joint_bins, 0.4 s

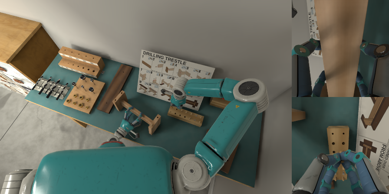R joints 88 67 -109 112 -91 57 -48, 406 -301 119, -1 -1 -100, 32 -95 0, 1, tips 0 -4 122, 7 0 122, 0 11 123, -6 0 123. L joints 1 6 -51 92 -95 -12 143, 389 -65 74, 78 -63 -1, -44 -54 -72, 79, tips 0 48 123, 45 0 122, 0 -45 122, -48 0 122. Torso joints 570. Base. Camera 28 -166 1025, 44 4 -90, -4 -100 -7

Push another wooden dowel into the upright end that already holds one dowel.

152 129 132 156 138 141 173 0 128 123 133 134 129 135 128 133 134 122 129 134 127 127 129 129 129 129 126 130 128 128 128 128 128 128 128 128 128 128 128 128 127 128 128 128
